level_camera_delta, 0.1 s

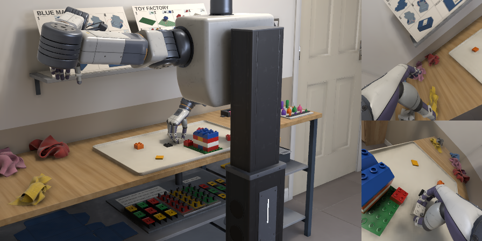R -26 633 1954, -1 100 0, -76 0 -65, 29, tips 15 21 125, 24 65 126, 6 66 126, -10 40 66, -22 39 60. L -375 261 1497, 0 100 0, 59 0 -81, 96, tips 15 12 123, 21 -106 124, 4 -106 125, -13 -107 122, -28 -104 102. Base. Camera 658, -1 27 96, 100 3 0

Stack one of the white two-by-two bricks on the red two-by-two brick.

R500500500500500500483t502524494i499488496m499493496r500500498l501500498 L500500500 B500500500
